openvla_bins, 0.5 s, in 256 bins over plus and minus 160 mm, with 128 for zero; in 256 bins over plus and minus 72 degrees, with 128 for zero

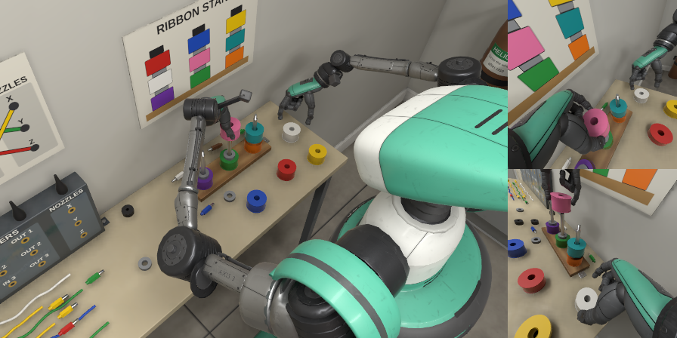R 125 -156 1377, -13 85 52, -98 -19 5, 48, tips 15 4 125, 15 89 126, 7 44 74, -10 40 66, -22 39 59. L -66 -117 1205, 29 52 80, 18 79 -59, 34, tips 15 -13 125, 15 -79 125, 6 -45 64, -10 -42 57, -22 -41 52. Base. Camera 1081, 7 -60 -80

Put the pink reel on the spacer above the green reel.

126 143 153 129 128 127 126 128 129 128 128 127 128 128 128 128 128 128 128 128 128 128 124 157 167 128 128 128 50 128 128 128 128 128 128 128 128 128 128 128 128 128 128 128 128 128 128
